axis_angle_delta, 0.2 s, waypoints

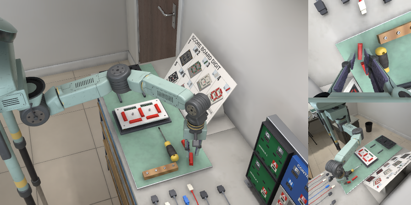R 776 -323 71, 0 0 -100, -92 39 0, 24. Base. Camera 333 -1082 1115, 26 69 -67, 94 -34 0

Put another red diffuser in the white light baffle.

position: 0.0 0.0 -0.4; rotation: -0.07 0.07 -1.00 0.2
base: 0.0 0.0 0.0
